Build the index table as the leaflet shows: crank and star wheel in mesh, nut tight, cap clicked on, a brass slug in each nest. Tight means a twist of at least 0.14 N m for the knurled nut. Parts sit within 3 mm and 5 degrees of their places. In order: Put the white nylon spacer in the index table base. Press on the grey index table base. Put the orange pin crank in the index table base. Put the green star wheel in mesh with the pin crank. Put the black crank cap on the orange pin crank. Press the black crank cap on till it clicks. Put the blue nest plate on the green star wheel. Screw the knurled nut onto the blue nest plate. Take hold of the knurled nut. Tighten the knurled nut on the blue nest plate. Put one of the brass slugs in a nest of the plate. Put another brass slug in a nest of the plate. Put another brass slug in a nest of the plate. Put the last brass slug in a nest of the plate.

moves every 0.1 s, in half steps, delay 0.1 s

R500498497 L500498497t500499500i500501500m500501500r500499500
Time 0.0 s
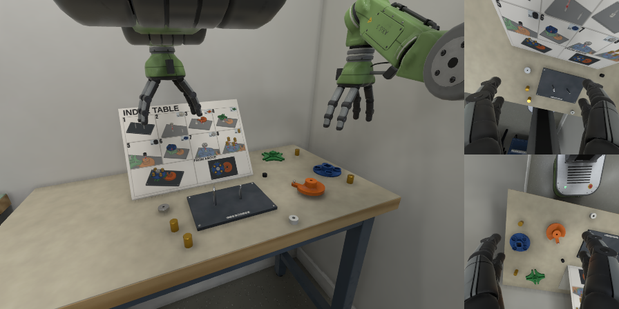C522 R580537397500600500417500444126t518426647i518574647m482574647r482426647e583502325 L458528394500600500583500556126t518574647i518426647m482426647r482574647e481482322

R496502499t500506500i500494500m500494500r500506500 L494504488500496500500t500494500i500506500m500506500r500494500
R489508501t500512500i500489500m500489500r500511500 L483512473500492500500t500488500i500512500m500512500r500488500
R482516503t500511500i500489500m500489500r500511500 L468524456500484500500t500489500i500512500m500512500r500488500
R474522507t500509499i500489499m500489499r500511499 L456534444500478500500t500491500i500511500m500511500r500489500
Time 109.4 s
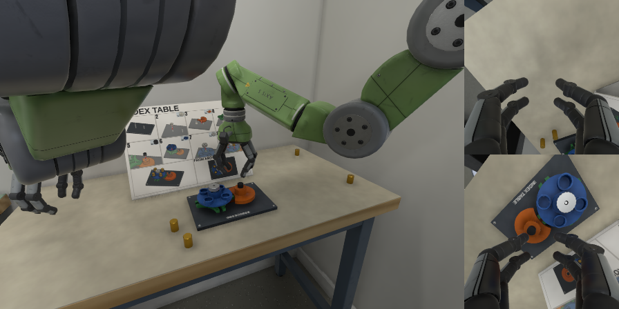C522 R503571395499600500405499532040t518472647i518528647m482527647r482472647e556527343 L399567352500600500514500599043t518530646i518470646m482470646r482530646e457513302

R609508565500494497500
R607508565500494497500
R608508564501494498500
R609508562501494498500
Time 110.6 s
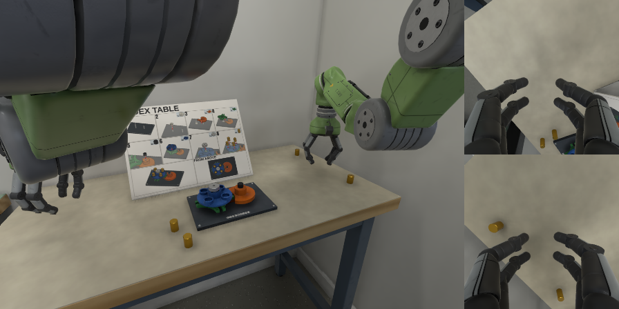C522 R578577421499600500402499520040t518472647i518528647m482527647r482472647e572527345 L399567353500600500514500599043t518530646i518470646m482470646r482530646e457513302

R605512472500496497500
R578508480
R547506486500498497500
R523502493
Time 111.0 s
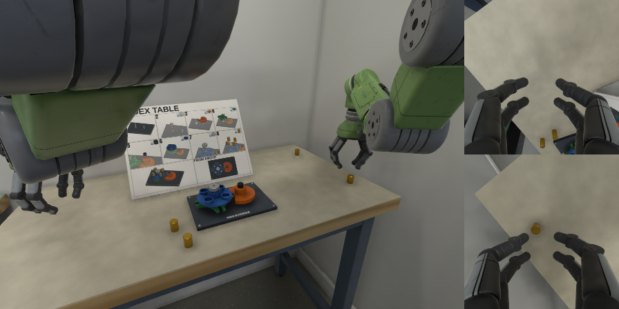C522 R597579416499600500401499517040t518472647i518528647m482527647r482472647e575527343 L399567353500600500514500599043t518530646i518470646m482470646r482530646e457513302

hold
hold
hold
hold
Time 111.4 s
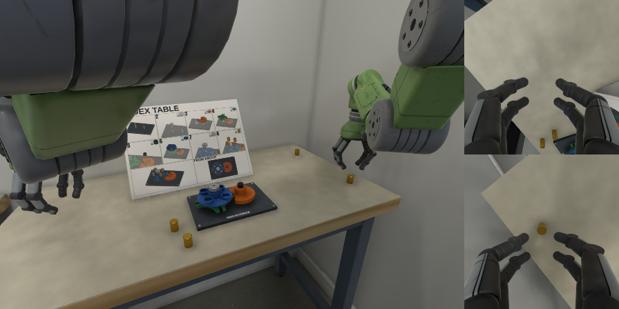C522 R599579416500600500401500516040t518472647i518528647m482527647r482472647e576527343 L399567353500600500514500599043t518530646i518470646m482470646r482530646e457513302

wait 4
R498500496
hold
hold
hold
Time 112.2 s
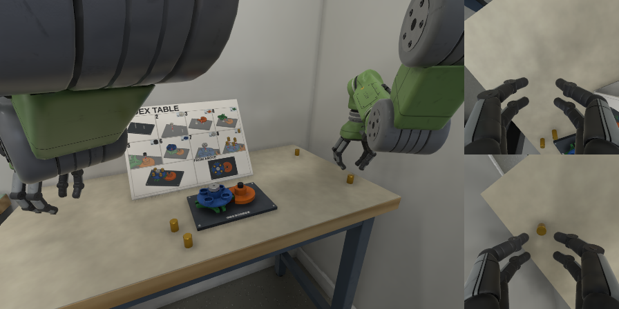C522 R598579415500600500401500516040t518472647i518528647m482527647r482472647e576528342 L399567353500600500514500599043t518530646i518470646m482470646r482530646e457513302

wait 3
R501516498502500501500t500506500i500494500m500495500r500506500e502514501 Le499508502
R501534498t500511500i500489500m500489500r500512500
R501540498t500512500i500488500m500488500r500513500
R500532500t500504499i500494499m500495499r500506498
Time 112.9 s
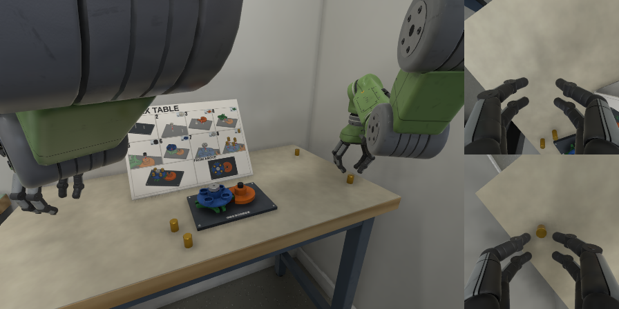C522 R599583415500600500401500516030t518478647i518523647m482523647r482477647e576530342 L399567353500600500514500599043t518530646i518470646m482470646r482530646e457514302

R500520497500500500500t500515494i500479492m500479492r500522491
R500508497t500501500i500499500m500497500r500503500
Rt500513495i500483493m500484494r500516494
Rt500524488i500467481m500475485r500524485
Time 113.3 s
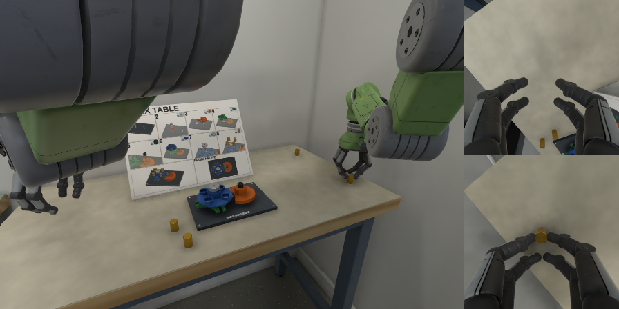C522 R598588415500600500401500516015t518484646i518516646m482508643r482493643e575530342 L399567353500600500514500599043t518530646i518470646m482470646r482530646e457514302

Rt500532481i500457471m500465475r500535474
Rt500528484i500461475m500471480r500529480
Rt501527485i500462477m500473482r500527482
Rt501526486i500463478m500474483r500526483
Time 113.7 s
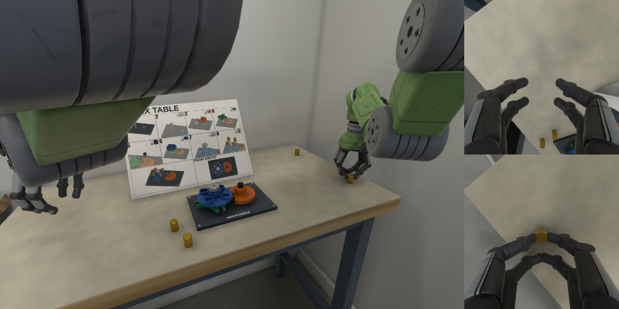C522 R598588415500600500401500516013t518486645i518515645m482505642r482496642e575530342 L399567353500600500514500599043t518530646i518470646m482470646r482530646e457514302

Rt500525487i500464479m500475484r500526484
Rt500525487r500525484
R501496498
R498484499i500465480m500476485
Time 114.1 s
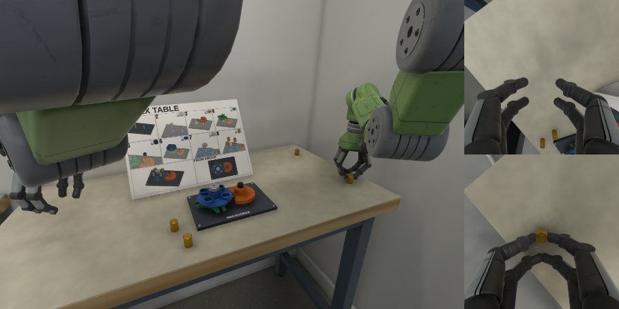C522 R598588415500600500401500516013t518486645i518515645m482505642r482495642e575530342 L399567353500600500514500599043t518530646i518470646m482470646r482530646e457514302

R492470501
R462462513t500524488r500524485
R427460523
R402464532
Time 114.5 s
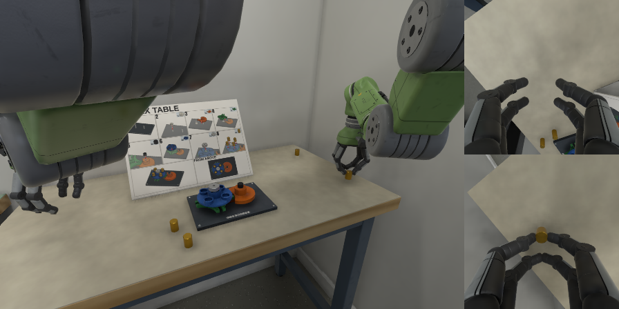C522 R595583417500600500401500517013t518486645i518515645m482505642r482495642e575530342 L400567353500600500514500599043t518530646i518470646m482470646r482530646e457514302

R391468536
R386472534i500466481m500477486
R383474527
R383478511i500466482r500523486
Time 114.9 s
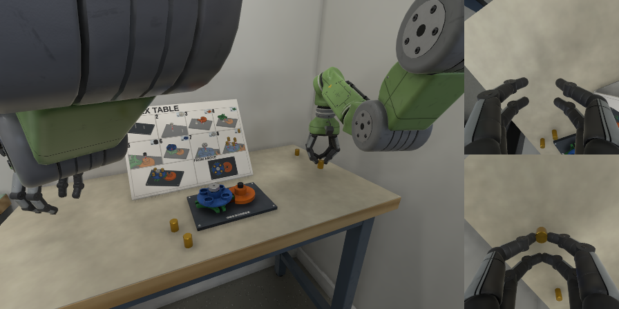C522 R572576424501600500401501516013t518486645i518515645m482505642r482495642e571528348 L399567353500600500514500599043t518530646i518470646m482470646r482530646e457514302

R383482493
R385488471
R386492457t500523489i500467482m500478487r500522487
R390496445t500522489m500479487
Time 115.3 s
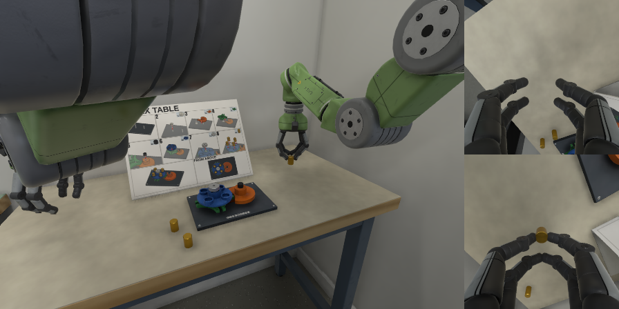C522 R546572423501600500401501516013t518486645i518515646m482505642r482495642e566527350 L399567353500600500514500599043t518530646i518470646m482470646r482530646e457514302

R392498439i501468483m500479488r500521488
R395500439t500521490i501469484m500480489r500520488
R394498440i501470484m500481489r500520489
R394498440t500520490i501470485r500519489
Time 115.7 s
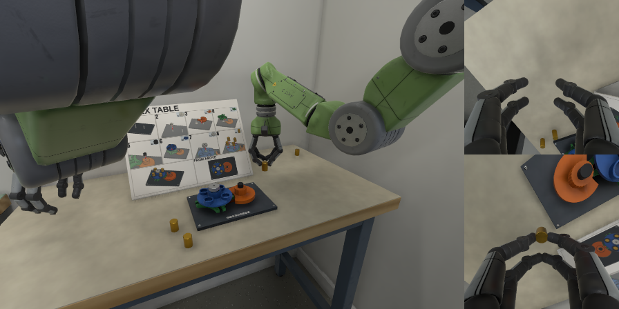C522 R522572411501600501401501516013t518486646i518515646m482505642r482495642e561528347 L399567352500600500514500599043t518530646i518470646m482470646r482530646e457514302

R394500440t500520491m500482490
R402498444i501471486r500518490
R412498450
R436498461t500519491i501472486m500483490
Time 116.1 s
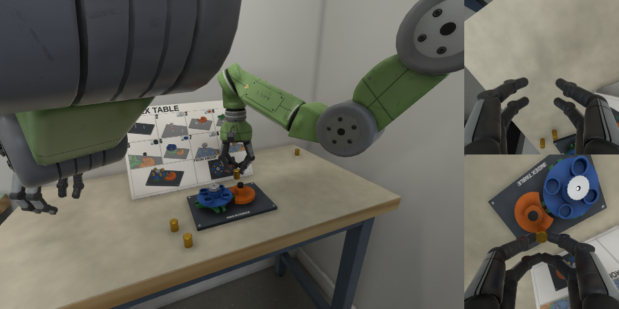C522 R500572399501600501401501517014t518486646i518515646m482505643r482495642e554528346 L399567353500600500514500599043t518530646i518470646m482470646r482530646e457514302

R459498475i501473487m500484491r500516491
R482498488t500517492i501474488m500485492r500515492
Ri501475489m500486493
Rt500516493i501476489r500514493
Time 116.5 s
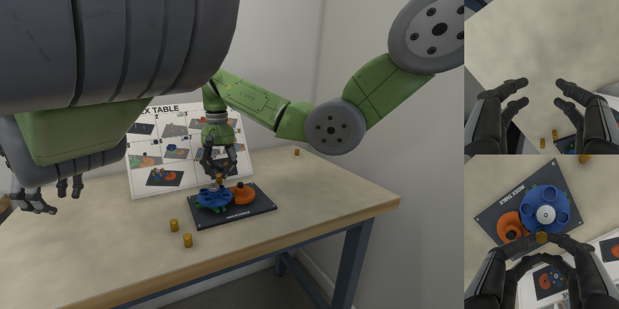C522 R489572393500600501401500517014t518486646i518515646m482506643r482495642e549527347 L399567352500600500514500599043t518530646i518470646m482470646r482530646e457514302

Ri501476489m500487493
R503498500499500502500i501476489r500513493
Ri501477489
Rt500515494i501477490m500488494r500513494
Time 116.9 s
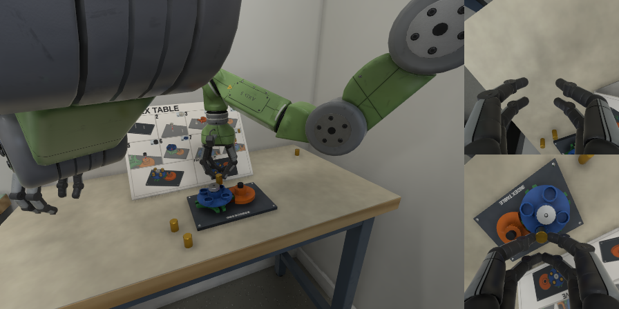C522 R489572393500600500401500516014t518486646i518515646m482506643r482495643e549527347 L399567353500600500514500599043t518530646i518470646m482470646r482530646e457514302

hold
Ri501477490r500512494
Ri501479490m500489494
Rt500514494i501480491m500491495r500510495
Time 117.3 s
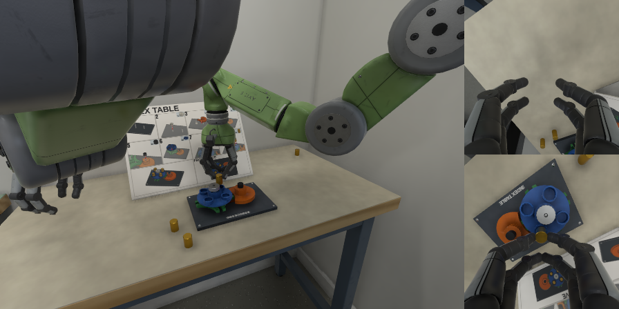C522 R489572393500600500401500516014t518485646i518515646m482506643r482495643e549527347 L399567353500600500514500599043t518530646i518470646m482470646r482530646e457514302

Rt500513494i501482492m500492496r500509495
Rt500512495i501482493r500508496
Ri501482493
Rt500513494i501481492r500509496
Ri501481492
Ri501481492
Ri501481492m500491496
Rt500514494i501480491m500490495r500510495
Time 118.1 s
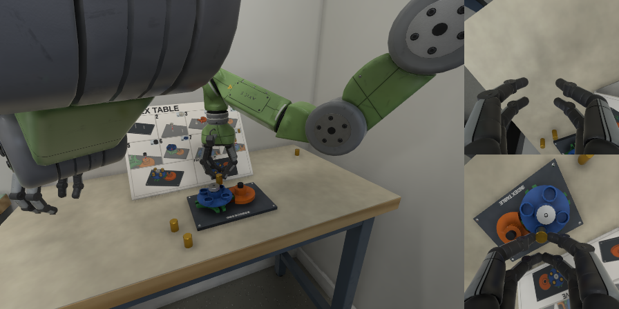C522 R489572393500600500401500516014t518485646i518515646m482506643r482495643e549527347 L399567353500600500514500599043t518530646i518470646m482470646r482530646e457514302

Ri501479491
Ri501479491r500511495
Ri501480491
Ri501480491r500510495
Ri501480491
Ri502480491
R504502501i502480491
R505510504i502480491
R503512503i502480491
R502510501i502480491
R503508500t500513494i502480491
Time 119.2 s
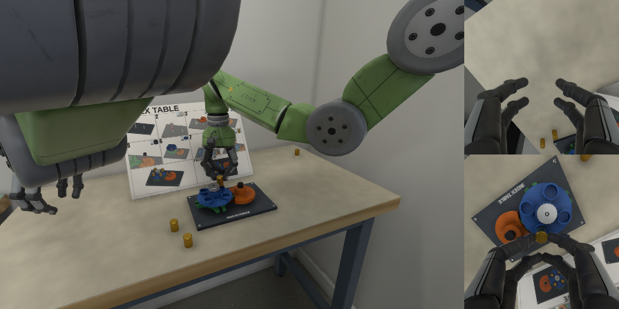C522 R490574394500600500401500517014t518485646i518515646m482506643r482495643e549527347 L399567353500600500514500599043t518530646i518470646m482470646r482530646e457514302

R503510500i502480491
R501510498502500501500i502480491
R501510498t500514494i502480491
R503508500i502479491m500489495r500511495
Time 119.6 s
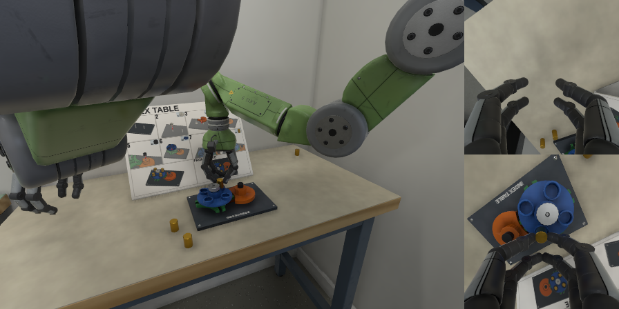C522 R490576394499600500401499517014t518485646i518515646m482506643r482495643e550528346 L399567353500600500514500599043t518530646i518470646m482470646r482530646e457514302

Rt500515494i502479491
Ri502479491
Ri502479491
Rt500514494i502480491m500490495r500510495
R501500498t500507497i501489496m500495497r500505497
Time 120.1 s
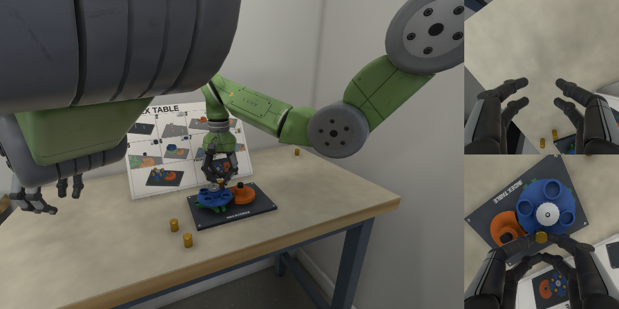C522 R490577394499600500401499516014t518485646i518515646m482506643r482495643e550528346 L399567353500600500514500599043t518530646i518470646m482470646r482530646e457514302

Rt500500499i500499500m500499500r500501500
Rt500499500i500501500m500501500r500499500
Rt500499500i500502500m500501500r500498500
Rt500499500i500502500m500502500r500498500
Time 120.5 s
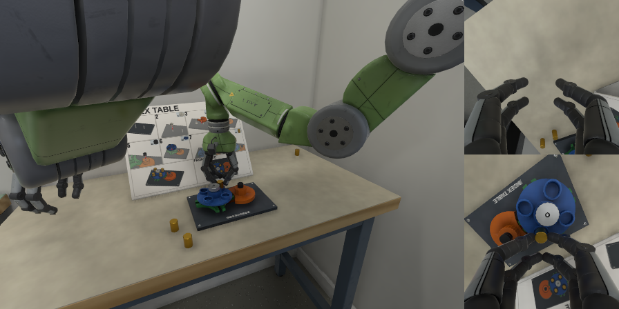C522 R490578394499600500401499516018t518483646i518517647m482508644r482494644e550528346 L399567353500600500514500599043t518530646i518470646m482470646r482530646e457514302

Rt500498500i500502500m500503500r500497500
Rt500491500i500508500m500512502r500487502
Rt500489500i500510500m500516502r500482502
Rt500492500m500515502r500484502
Rr500490502
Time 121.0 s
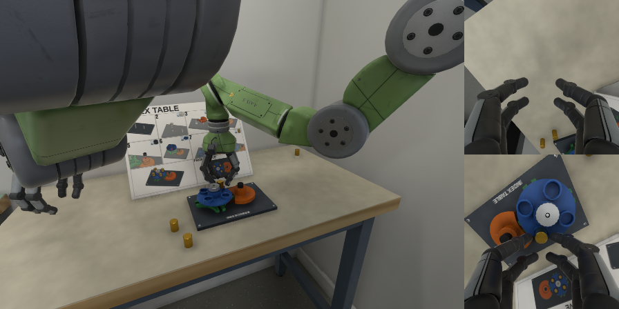C522 R490578394499600500401499516032t518475647i518523647m482517645r482483645e550528346 L399567353500600500514500599043t518530646i518470646m482470646r482530646e457514302

Rm500505501r500495501
Rm500503501
Rr500498500
hold
R503490500
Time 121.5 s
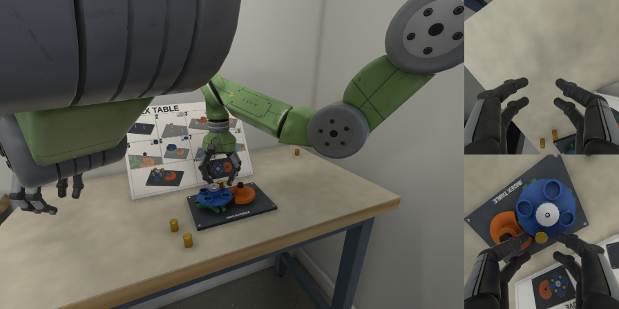C522 R490578394499600500401499516040t518472647i518528647m482527647r482473647e550528346 L399567353500600500514500599043t518530646i518470646m482470646r482530646e457514302

R501476498
R504454501
R509426508501498498500
R530428527501496498500
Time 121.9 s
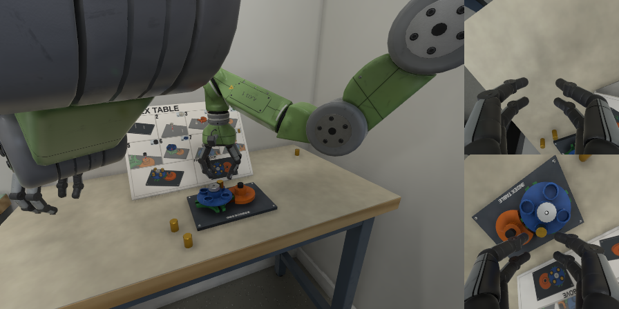C522 R490570394499600501401499516040t518472647i518528647m482528647r482472647e550527347 L399567353500600500514500599043t518530646i518470646m482470646r482530646e457514302

R556458558504494498500
R577490580504492498500
R585508586504490498500
R585516586507490498500
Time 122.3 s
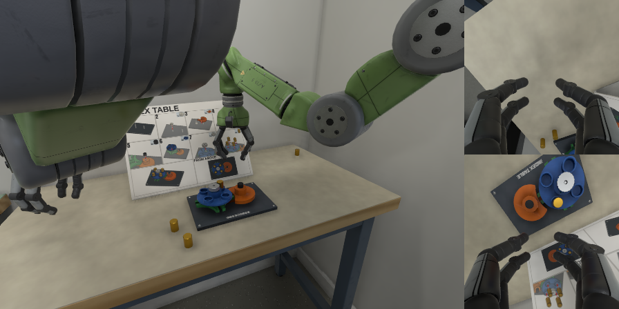C522 R502563407499600503401499511040t518472647i518528647m482528647r482472647e551524350 L399567352500600500514500599043t518530646i518470646m482470646r482530646e457514302

R583518585507490498500
R582516584507490498500
R583516585508490499500
R583516585508490499500
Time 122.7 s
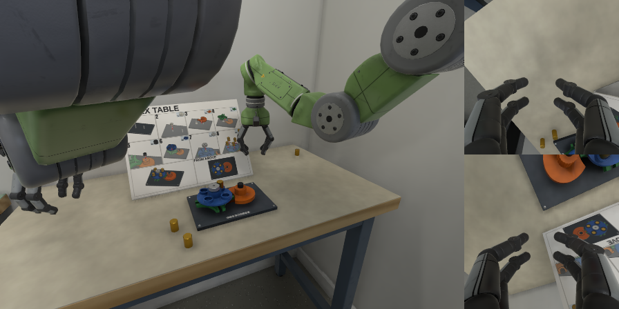C522 R520567426500600507400500503040t518472647i518528647m482528647r482472647e556525356 L399567353500600500514500599043t518530646i518470646m482470646r482530646e457514302

R583518585508490499500
R583518585508490499500
R583516585508490499500
R583516585508490499500
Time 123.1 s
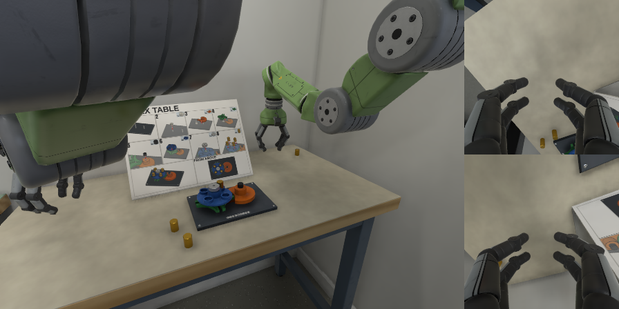C522 R538571445499599511400500495040t518472647i518528647m482528647r482472647e560523364 L399567353500600500514500599043t518530646i518470646m482470646r482530646e457514302

R582516584509490502500
R582516584509490502500
R582516584510492500500
R575514579508492499500
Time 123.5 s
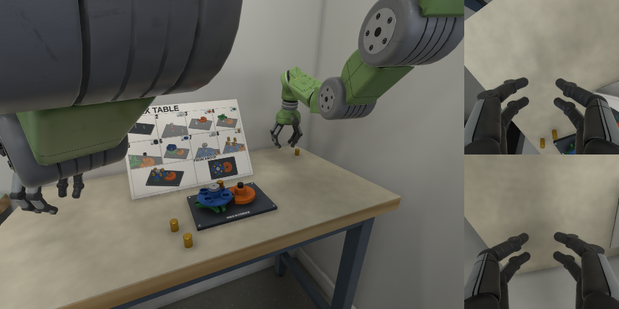C522 R555575464497599516401499488040t518472647i518528647m482528647r482472647e565519376 L399567353500600500514500599043t518530646i518470646m482470646r482530646e457514302

R564510567507492501500
R553508553507494501500
R543506542506496499500
R529502528
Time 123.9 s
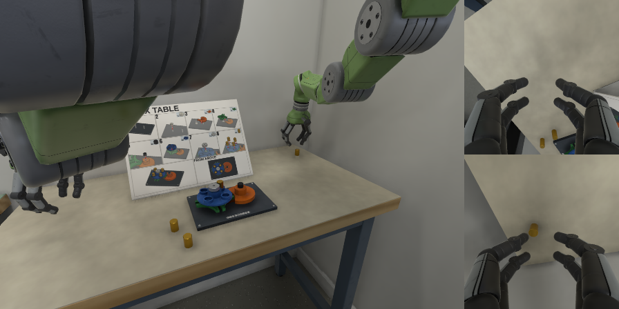C522 R568578478496598519402499482040t518472647i518528647m482528647r482472647e571511388 L400567353500600500514500599043t518530646i518470646m482470646r482530646e457514302

R511498512503498500500
hold
hold
R500498497
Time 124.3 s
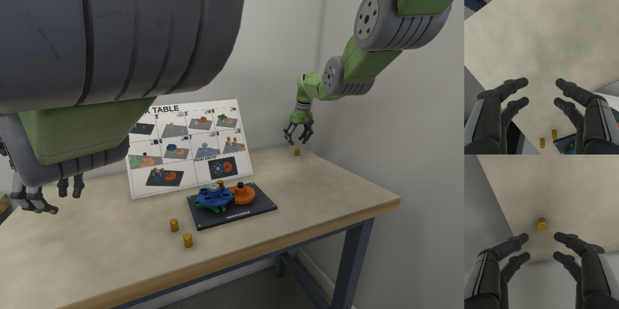C522 R571578481496598520402500481040t518472647i518528647m482528647r482472647e572507391 L400567353500600500514500599043t518530646i518470646m482470646r482530646e457514302

hold
hold
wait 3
R497496495
hold
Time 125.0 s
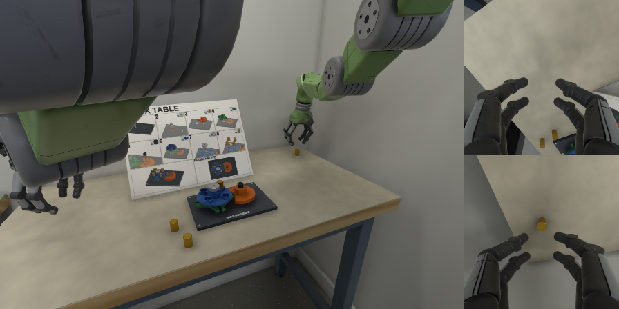C522 R571578481496598520402500481040t518472647i518528647m482528647r482472647e572508391 L399567353500600500514500599043t518530646i518470646m482470646r482530646e457514302

hold
hold
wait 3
R501516496502502501500t500506500i500494500m500494500r500505500
R501534496t500511500i500489500m500489500r500511500
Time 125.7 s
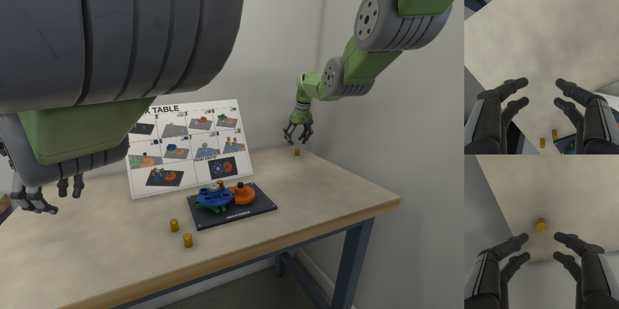C522 R570578481496598520402500481040t518472647i518528647m482528647r482472647e572508391 L399567353500600500514500599043t518530646i518470646m482470646r482530646e457514302

R501540496t500512500i500488500m500488500r500512500
R501532496t500502500i500498500m500498500r500502500
R501520496t500510497i500486495m500486495r500514495
R500508497t500522490i500469485m500469485r500530485
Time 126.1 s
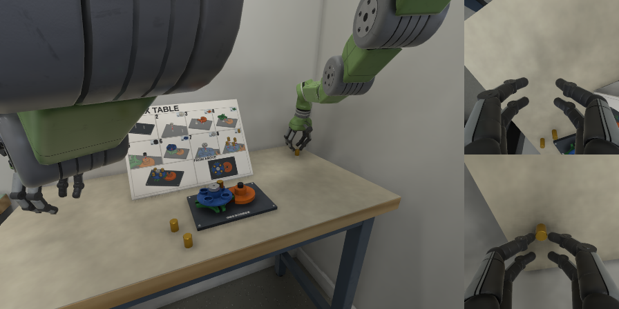C522 R571586481496598521402499482019t518483647i518518647m482517647r482482647e572507392 L399567353500600500514500599043t518530646i518470646m482470646r482530646e457514302

Rt500533481i500456471m500456471r500544472
Rt500532480i500456469
Rt500532481i500457471m500469478r500532478
Rt500530483i500458473m500470479r500530480
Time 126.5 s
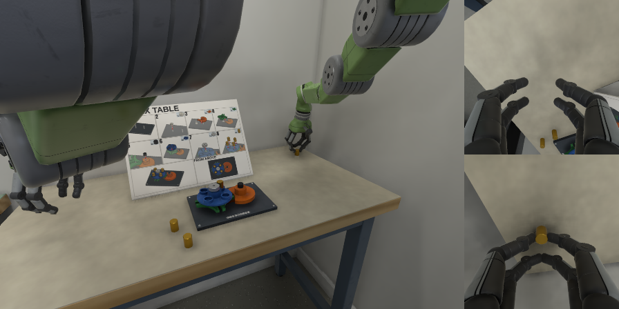C522 R571587481496598521402499482013t518486645i518515645m482504641r482495641e572507392 L399567353500600500514500599043t518530646i518470646m482470646r482530646e457514302

Ri500459474m500470480r500529481
Rt500529484m500471480
Rt500528484i500460475m500472481r500528481
Rt500527485i500461476m500473482r500527482
R500494497i500462477r500527483
R501480496
R499462494
R490438487500498500500
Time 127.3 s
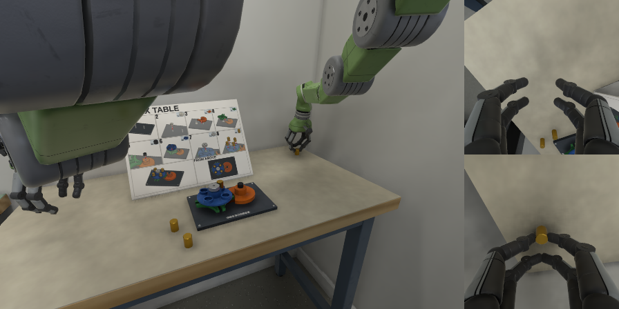C522 R571586481496598521402499482013t518486645i518515645m482504642r482495642e572508392 L399567353500600500514500599043t518530646i518470646m482470646r482530646e457514302

R476422473500494500500t500527486m500474483r500526483
R449438449500488500500
R424466426498482499500t500526486i500462478r500526484
R413484414498480499500i500463478m500474484
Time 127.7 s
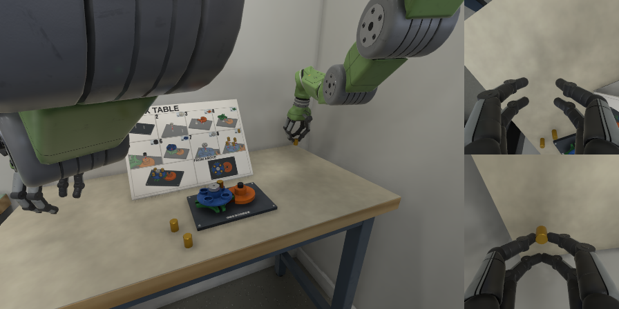C522 R565573475495597522403500477013t518486645i518515645m482504642r482495642e570514384 L400567353500600500514500599043t518530646i518470646m482470646r482530646e457514302

R411490413498480499500i500464479m500475484r500525484
R411494413497478500500t500525487m500476485r500524485
R411494413499478502500
R413494414499478502500i500465480r500523486
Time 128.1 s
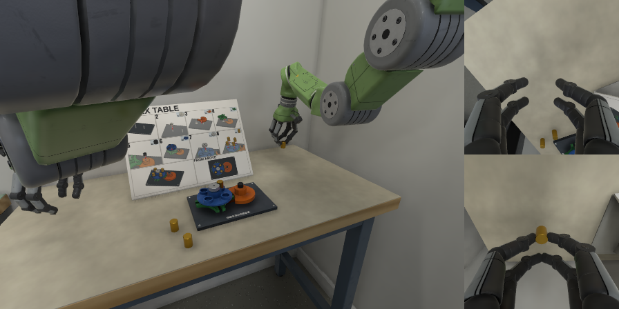C522 R546570457492598520407501463013t518486645i518515645m482505642r482495642e564522369 L399567353500600500514500599043t518530646i518470646m482470646r482530646e457514302

R414494413497478500500
R412494411497480500500
R411494413499480502500t501524488i500465481m500477486
R411492413499478502500
